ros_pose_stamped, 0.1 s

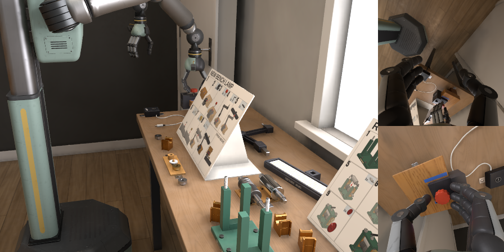R 609 -4 132, -1 0 -100, -96 27 1, 39, tips 0 -29 145, 23 27 147, 0 27 146, -23 27 147. L 405 273 260, -1 0 -100, 86 51 -1, 75, tips 0 48 145, 23 -45 147, 0 -45 147, -23 -45 147. Base. Camera 181 -1601 557, 23 91 -35, 97 -24 0
right_pose: {position: {x: 0.6086, y: -0.0041, z: 0.1324}, orientation: {x: 0.605, y: -0.796, z: -0.003, w: 0.001}}
right_gripper: {position: 0.0390}
right_thumb: {thumb_x: 0.0000, thumb_y: -0.0294, thumb_z: 0.1447}
right_index: {index_x: 0.0230, index_y: 0.0270, index_z: 0.1466}
right_middle: {middle_x: 0.0000, middle_y: 0.0274, middle_z: 0.1464}
right_ring: {ring_x: -0.0230, ring_y: 0.0273, ring_z: 0.1465}
left_pose: {position: {x: 0.4048, y: 0.2730, z: 0.2600}, orientation: {x: -0.495, y: -0.869, z: 0.002, w: 0.003}}
left_gripper: {position: 0.0754}
left_thumb: {thumb_x: 0.0000, thumb_y: 0.0476, thumb_z: 0.1453}
left_index: {index_x: 0.0230, index_y: -0.0454, index_z: 0.1469}
left_middle: {middle_x: 0.0000, middle_y: -0.0454, middle_z: 0.1469}
left_ring: {ring_x: -0.0230, ring_y: -0.0454, ring_z: 0.1469}
base: {forward: 0.0000, left: 0.0000, turn_left: 0.000}

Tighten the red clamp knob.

right_pose: {position: {x: 0.6090, y: -0.0031, z: 0.1314}, orientation: {x: 0.780, y: -0.626, z: 0.001, w: 0.000}}
right_gripper: {position: 0.0385}
right_thumb: {thumb_x: 0.0000, thumb_y: -0.0292, thumb_z: 0.1447}
right_index: {index_x: 0.0230, index_y: 0.0268, index_z: 0.1465}
right_middle: {middle_x: 0.0000, middle_y: 0.0270, middle_z: 0.1463}
right_ring: {ring_x: -0.0230, ring_y: 0.0277, ring_z: 0.1466}
left_pose: {position: {x: 0.4048, y: 0.2730, z: 0.2598}, orientation: {x: -0.495, y: -0.869, z: 0.002, w: 0.003}}
left_gripper: {position: 0.0763}
left_thumb: {thumb_x: 0.0000, thumb_y: 0.0481, thumb_z: 0.1453}
left_index: {index_x: 0.0230, index_y: -0.0458, index_z: 0.1469}
left_middle: {middle_x: 0.0000, middle_y: -0.0467, middle_z: 0.1469}
left_ring: {ring_x: -0.0230, ring_y: -0.0458, ring_z: 0.1469}
base: {forward: 0.0000, left: 0.0001, turn_left: 0.000}
